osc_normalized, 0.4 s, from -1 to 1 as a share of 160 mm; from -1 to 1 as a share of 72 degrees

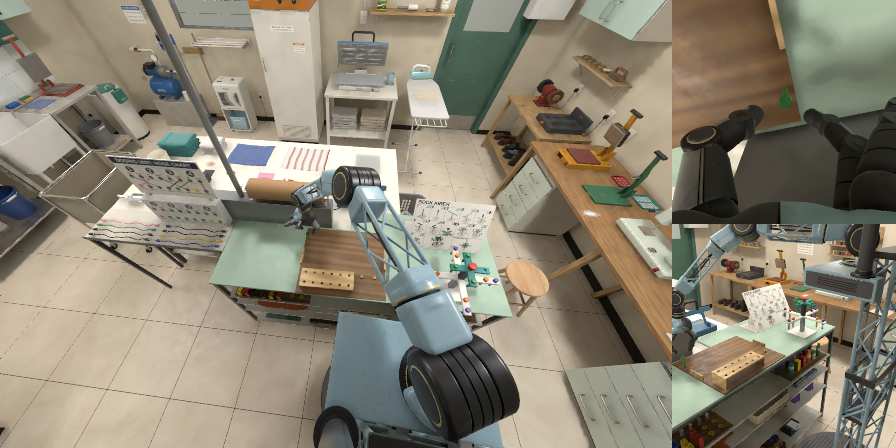R 719 500 1018, 0 1 -100, 23 97 1, 52, tips 0 -39 176, 30 124 158, 0 37 178, -30 125 157. Base. Camera 13 216 2091, 58 10 -81, 16 -99 0

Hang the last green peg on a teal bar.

[0.003, 0.010, -0.008, 0.004, 0.002, 0.012, 0.31, 0.000, 0.000, 0.000, 0.000, 0.000, 0.000, 0.000, 0.000, 0.000, 0.000, 0.000, 0.000, 0.000, 0.000, 0.000]
